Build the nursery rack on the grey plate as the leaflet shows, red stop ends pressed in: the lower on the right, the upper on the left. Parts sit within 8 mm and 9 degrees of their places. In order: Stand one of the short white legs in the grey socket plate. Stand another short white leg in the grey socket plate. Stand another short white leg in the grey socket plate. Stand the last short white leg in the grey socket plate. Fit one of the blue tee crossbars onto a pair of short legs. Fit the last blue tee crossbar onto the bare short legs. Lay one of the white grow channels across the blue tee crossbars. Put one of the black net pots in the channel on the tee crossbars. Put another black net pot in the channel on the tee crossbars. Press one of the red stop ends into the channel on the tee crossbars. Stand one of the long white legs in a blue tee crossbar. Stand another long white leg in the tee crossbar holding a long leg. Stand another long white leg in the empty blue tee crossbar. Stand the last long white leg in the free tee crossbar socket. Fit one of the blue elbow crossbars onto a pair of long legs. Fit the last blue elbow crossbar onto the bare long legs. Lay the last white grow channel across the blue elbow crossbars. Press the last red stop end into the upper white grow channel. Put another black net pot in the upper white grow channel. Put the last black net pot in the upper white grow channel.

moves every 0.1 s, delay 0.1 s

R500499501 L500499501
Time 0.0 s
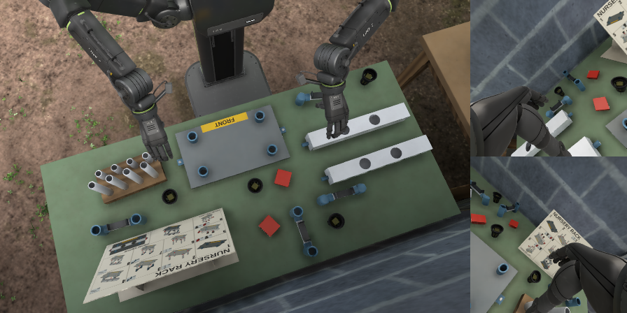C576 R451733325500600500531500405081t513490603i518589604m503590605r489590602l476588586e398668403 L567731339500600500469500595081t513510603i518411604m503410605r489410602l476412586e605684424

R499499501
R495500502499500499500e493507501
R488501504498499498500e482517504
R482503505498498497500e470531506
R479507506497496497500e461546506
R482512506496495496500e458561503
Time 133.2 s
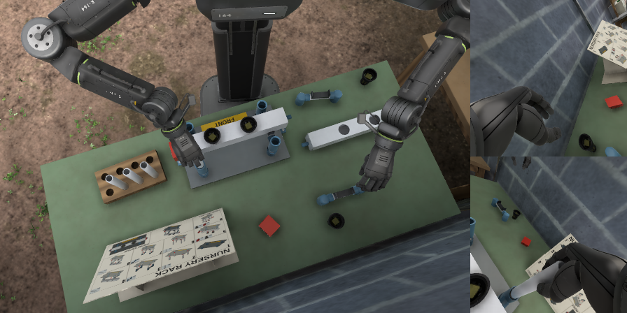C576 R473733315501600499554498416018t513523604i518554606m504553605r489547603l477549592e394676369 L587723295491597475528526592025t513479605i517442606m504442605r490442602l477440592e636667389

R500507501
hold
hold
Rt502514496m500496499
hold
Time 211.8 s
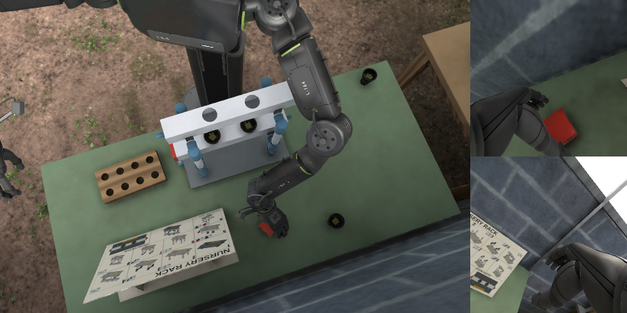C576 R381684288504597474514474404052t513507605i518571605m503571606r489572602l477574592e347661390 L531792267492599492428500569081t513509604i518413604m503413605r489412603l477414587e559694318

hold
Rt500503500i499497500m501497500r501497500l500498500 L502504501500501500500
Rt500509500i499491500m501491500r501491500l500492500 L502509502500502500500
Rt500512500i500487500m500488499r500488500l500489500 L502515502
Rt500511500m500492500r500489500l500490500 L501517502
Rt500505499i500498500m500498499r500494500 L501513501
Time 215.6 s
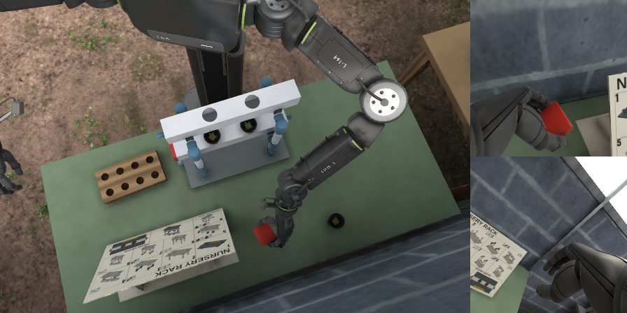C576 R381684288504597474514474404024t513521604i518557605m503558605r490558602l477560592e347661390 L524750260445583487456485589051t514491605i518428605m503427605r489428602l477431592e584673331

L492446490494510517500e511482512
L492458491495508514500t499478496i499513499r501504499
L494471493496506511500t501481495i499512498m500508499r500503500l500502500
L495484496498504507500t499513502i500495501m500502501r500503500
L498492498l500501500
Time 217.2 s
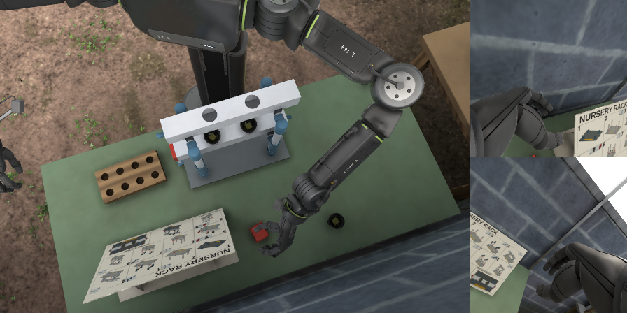C576 R381685291504597474512474404024t513521604i518557605m503558605r490558602l477560592e350661394 L518730256426567492474483595040t512487604i517435605m503434605r490434602l477432592e590666335

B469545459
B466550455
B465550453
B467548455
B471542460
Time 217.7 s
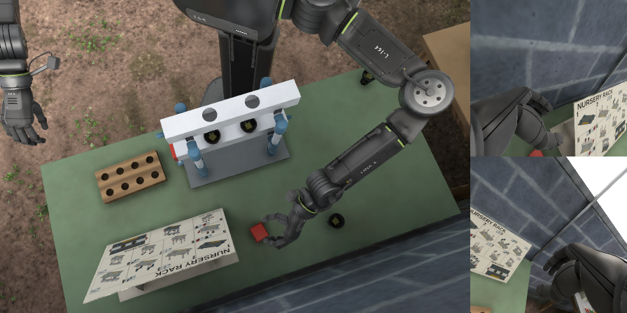C576 R393684318499596474497474404024t513521604i518557605m503558605r490558602l477560592e376661424 L523730263425567503489483598040t512487604i517435605m503434605r490434602l477432592e604666329

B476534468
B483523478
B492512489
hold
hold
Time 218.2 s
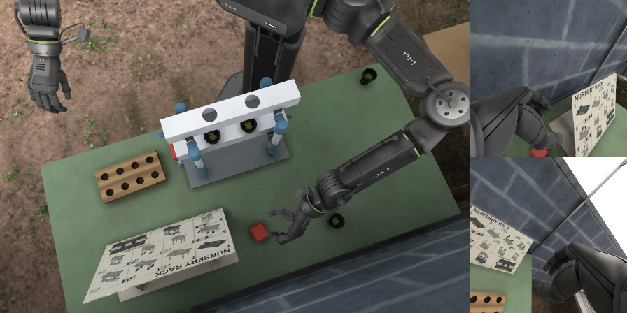C576 R403684335496596474487474404024t513521604i518557605m503558605r490558602l477560592e396661441 L526730266426566511499483599040t512487604i517435605m503434605r490434602l477432592e612666323

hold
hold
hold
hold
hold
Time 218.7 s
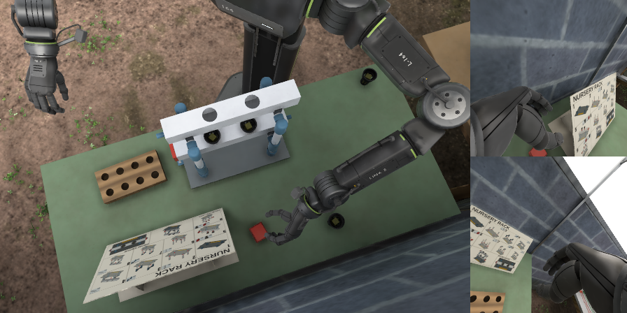C576 R401684334497597474487474404024t513521604i518557605m503558605r490558602l477560592e395661442 L525730265426567511499483599040t512487604i517435605m503434605r490434602l477432592e613666324

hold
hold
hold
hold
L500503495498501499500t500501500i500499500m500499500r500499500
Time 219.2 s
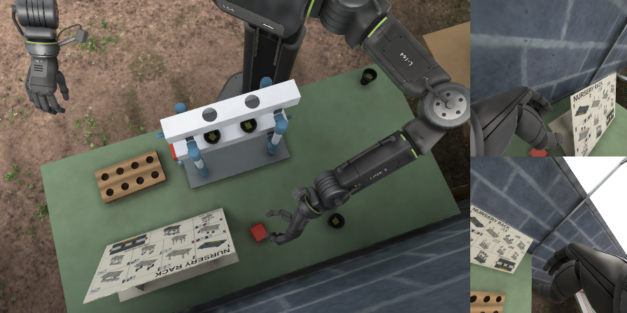C576 R401685334497597474487474404024t513521604i518557605m503558605r490558602l477560592e396661441 L525730265426567511499483599040t512487604i517435605m503434605r490434602l477432592e613666324

L497509488496503497500t500506500i500493500m500494500r500493500l500494500
L494522479493505494500t500512500i500488500m500488500r500488500l500491500
L493534473491507491500t500516500i500484500m500484500r500485500l500488498
L492541470488509489500t500517500i500485500m500484500r500487500l500489496
L492543469486510487500i500490499r500490500l500490496
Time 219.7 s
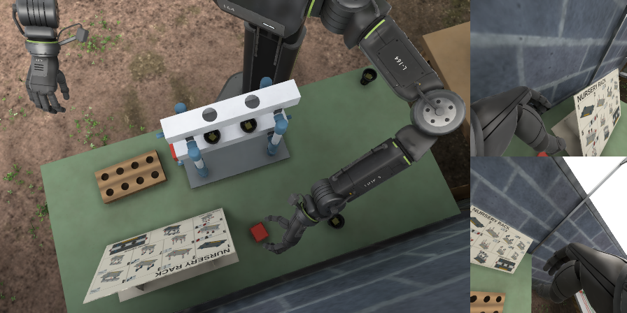C576 R401684334497597474487474404024t513521604i518557605m503558605r490558602l477560592e396661441 L524736259431571510503489599062t512497605i518423606m503423606r490423602l477423591e607667319

L493541472485511486500i500495499r500493500
L493539475484510484500
L494537479484510484500m500499500
L494536482484509483500
L495535487485509483500
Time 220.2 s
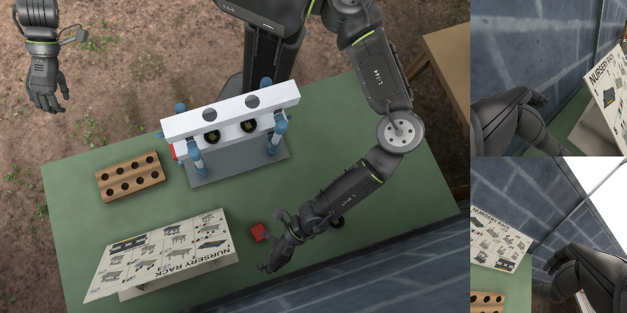C576 R401684334497597474487474404024t513521604i518557605m503558605r490558602l477560592e396661442 L521754247448585504519507598081t512509604i518413605m503413605r489412602l477413586e592677313

L496534493485509483500
L497533502486509483500
L499531509486509483500
L501527515486509482500
L501522519486509482500
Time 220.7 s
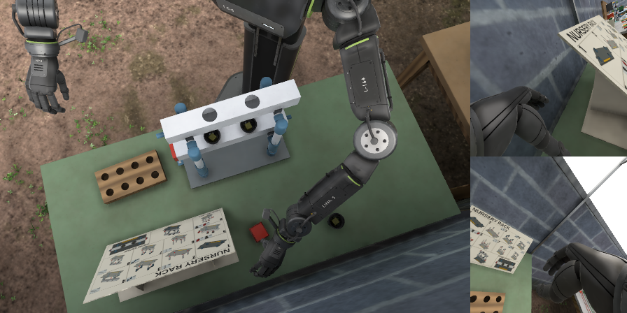C576 R401684334497597474487474404024t513521604i518557605m503558605r490558602l477560592e396661442 L519769244469595491535521591081t512509604i518413605m503412606r489412602l477413586e585690314

L501518522487508482500e502513506
L501515524487508482500
L501512525487508482500
L502511526488509481500
L502509525488509481500
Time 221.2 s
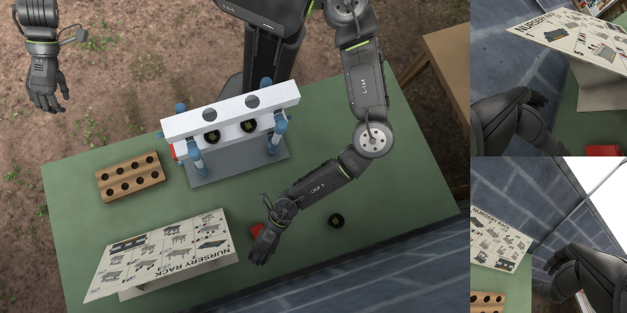C576 R401684334497597474487474404024t513521604i518557605m503558605r490558602l477560592e396661442 L520777252493596474552526581081t512509604i518413605m503412606r489412602l477413586e586696317

L502509525489509481500
L502509524489509481500
L502510523490509481500e492503499
L501510522490509480500e489503498
L500511520490508480500e486504498
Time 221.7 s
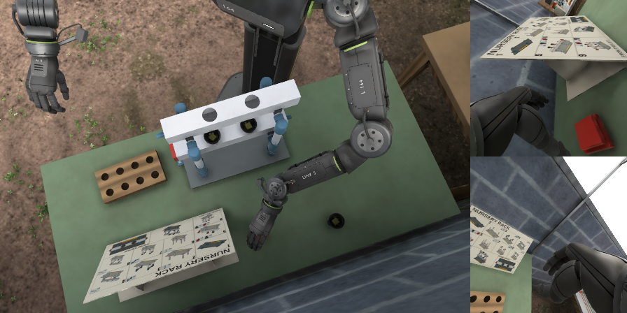C576 R401684334497597474487474404024t513521604i518557605m503558605r490558602l477560592e396661441 L522781262514590458569522569081t512509604i518413605m503412606r489412602l477413586e586698318

L498512516490508480500
L497514511491509480500
L496515505492509481500
L496515501493508483500
L496514499494506486500
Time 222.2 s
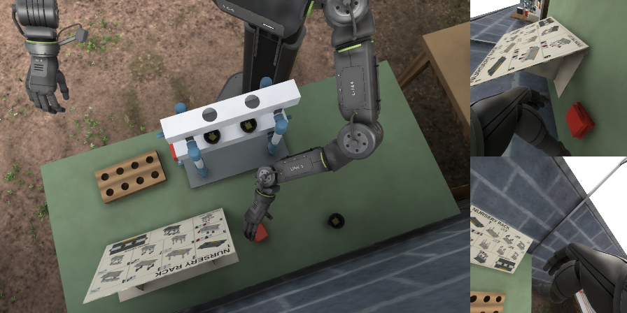C576 R401684334497597474487474404024t513521604i518557605m503558605r490558602l477560592e396661441 L521786267532576443582509557081t512509604i518413605m503412606r489412602l477413586e579701318

L498512499495505490500
L499508500497503494500
hold
hold
hold
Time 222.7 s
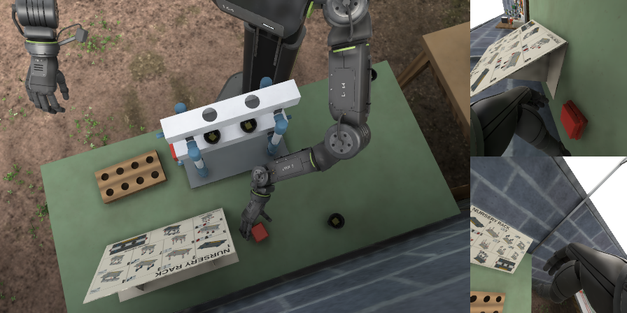C576 R401684334497597474487474404024t513521604i518557605m503558605r490558602l477560592e396661441 L520790266538567436586500551081t512509604i518413605m503412606r489412602l477413586e574704319

L501505500500501500500
L501510500500502500500
L501516500
L501519501
L501520500e486512508
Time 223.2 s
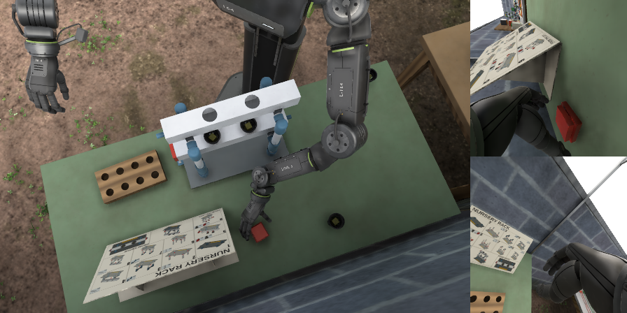C576 R401684334497597474487474404024t513521604i518557605m503558605r490558602l477560592e396661441 L520794266537567436587500550081t512509604i518413605m503412606r489412602l477413586e572706320

L501519501e486512508
L501513501e489508505
hold
L501502501
hold
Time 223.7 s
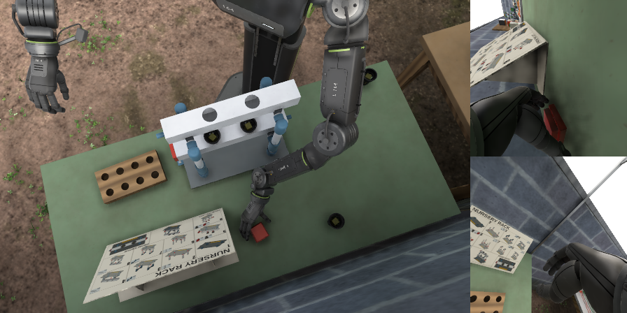C576 R401684334497597474487474404024t513521604i518557605m503558605r490558602l477560592e396661442 L520800266537567436587500550081t512509604i518413605m503412606r489412602l477413586e568710322

hold
L501500501t500495501i500505501m500502500r500502500l500501501
L501501501t500489501i500510501m500508500r500508500l500505503
Lt500486501i500513501m500511500r500511500l500508504
Lt500489500i500511500m500511500r500511500l500509504
Lt500491500i500510500m500512500r500511500l500510503
Lt500492500i500509500m500512500r500511500l500509502
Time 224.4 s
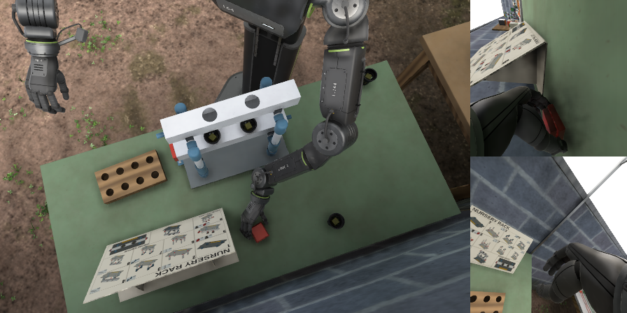C576 R401684334497597474487474404024t513521604i518557605m503558605r490558602l477560592e396661441 L521801266537567436587500550059t512495605i517425606m503423606r490422602l477420590e568711322

Lt500495500i500501500m500501500r500506500
L501498500t501487498i500504499m500500499r500503500l500504500
L501492500502501500500t501480497i500508499m500501499l500502500
L501485500504502499500t501481497i500511499
L501482500509504498500t501481496i500517498m500506499r500503500l500502500
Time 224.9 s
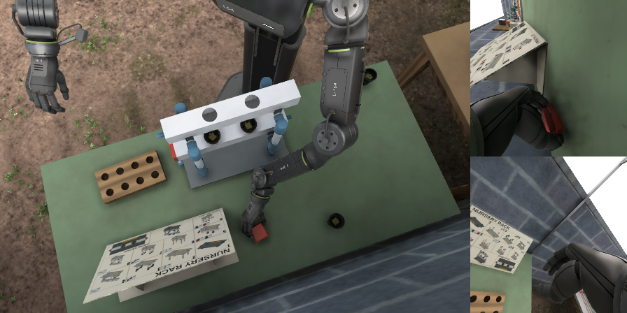C576 R401684334497597474487474404024t513521604i518557605m503558605r490558602l477560592e396661441 L521800266537567436587500550046t513488604i518428605m503430605r490432603l477431592e568710322

L501481500514505496500i499518498m500507499r500504500l500503500
L501481502519505496500t502481496l500503500
L501480503522504496500
L501480505524502497500e498461482
L501480508524500497500e495464484
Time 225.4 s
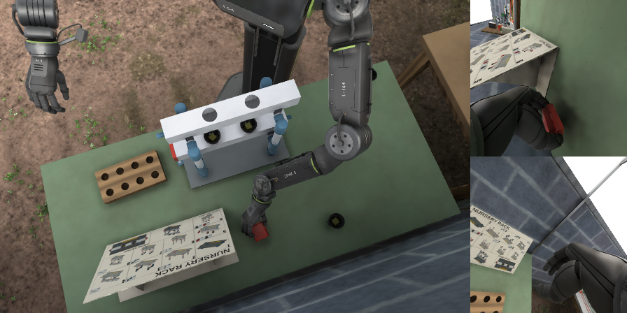C576 R401684334497597474487474404024t513521604i518557605m503558605r490558602l477560592e396661442 L521793267537577448589486543045t512488604i517429605m503431605r490435603l477434592e573699316

L501482511524497498500e495469488
L502485515524495500500e499477492
L503488517523492501500e503485496
L504491518523490503500
L507493518521488504500
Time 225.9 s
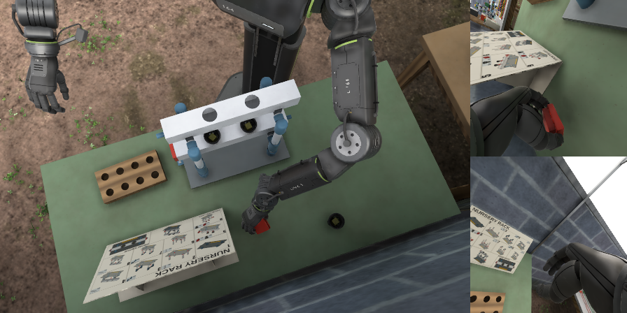C576 R401684334497597474487474404024t513521604i518557605m503558605r490558602l477560592e396661442 L521787272540589478587470539045t512488604i517429605m503431605r490436603l477434592e573687311

L511494516520486506500
L515495513518485507500
L518496510516484509500
L520497507514483510500
L521498504513482511500
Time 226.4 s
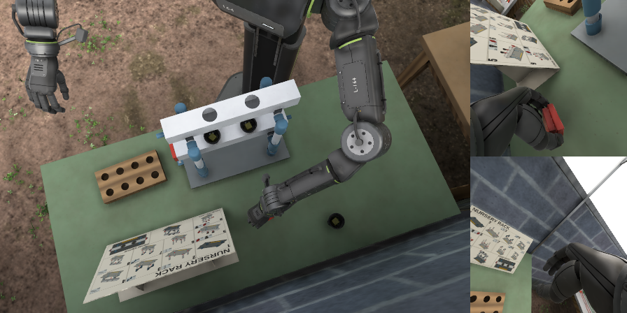C576 R401684334497597474487474404024t513521604i518557605m503558605r490558602l477560592e396661442 L525785279533594511582466546045t512488604i517429605m503431605r490436603l477434592e579685311

L521498502512482512500
L521498501511483513500
L520498501510483514500
L519499503509483515500
L518499505508483516500
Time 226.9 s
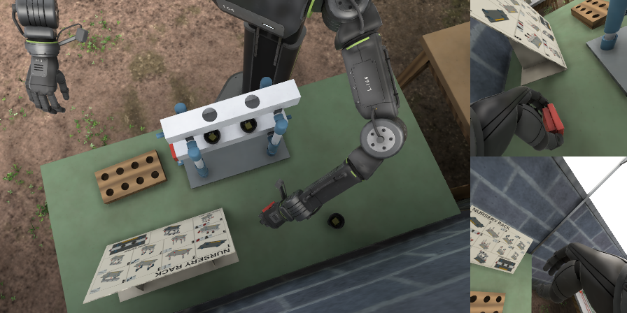C576 R401684334497597474487474404024t513521604i518557605m503558605r490558602l477560592e396661442 L533784281511594533574470560045t512488604i517429605m503431605r490436603l477434592e590688315

L517499507508483516500
L515499509507484517500
L512499511507484517500
L510499512506484518500
L509499512506485518500
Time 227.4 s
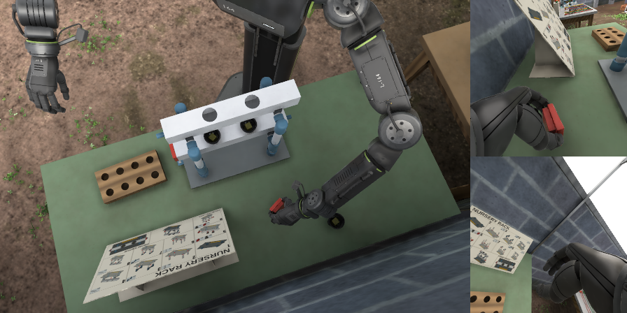C576 R401684334497597474487474404024t513521604i518557605m503558605r490558602l477560592e396661442 L538784284480588543564478574045t512488604i517429605m503431605r490436603l477434592e602693323

L508500513506485518500
L506500513506485519500
L504501513505485519500e516526532
L503501513505486520500e512532535
L503501513504486520500e509534539
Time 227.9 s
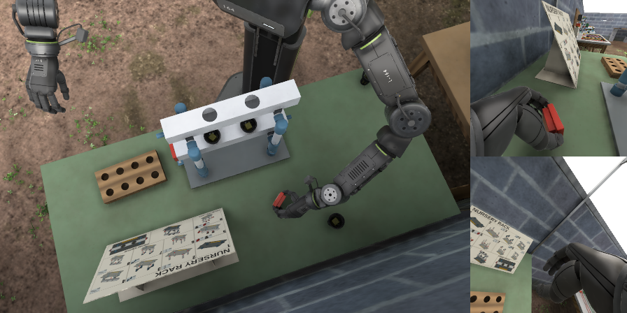C576 R401684334497597474487474404024t513521604i518557605m503558605r490558602l477560592e396661441 L540784289449575543551487585045t512488604i517429605m503431605r490436603l477434592e611700333

L504502513504487520500e505535541
L504503512504487521500e500537542
L504504512503487521500e493539542
L504506511503487521500e486539542
L504507510503488521500e479538540
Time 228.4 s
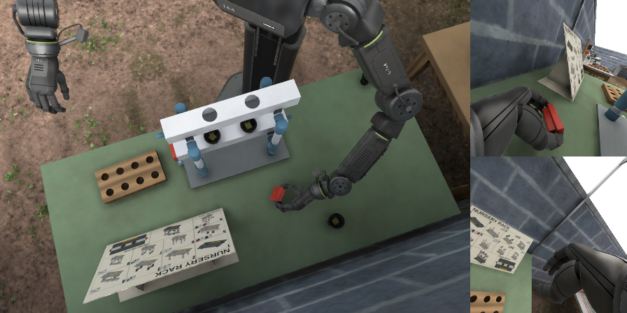C576 R401684334497597474487474404024t513521604i518557605m503558605r490558602l477560592e396661441 L540784294423553535538494592045t512488604i517429605m503431605r490436603l477434592e612715350

L503509509503488521500e473536534
L502509507502490519500e470531526
L502510505501492516500e471524516
L501509504501494511500e476518508
L500507502
